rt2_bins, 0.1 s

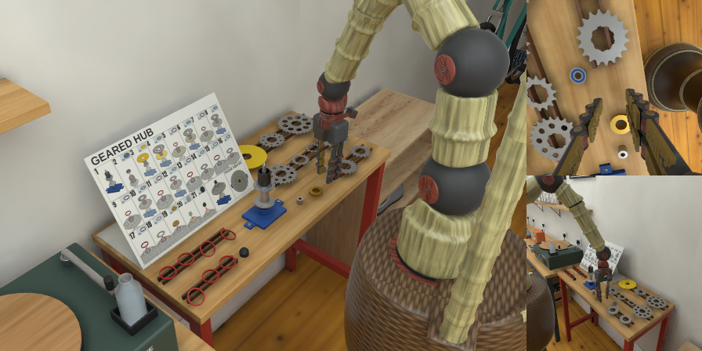R 367 -324 50, -1 0 -100, -90 44 0, 36. Base. Camera 55 821 919, 33 -73 -60, -91 -41 -1

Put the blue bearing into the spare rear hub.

0 129 125 128 128 127 120 185 128 128 128
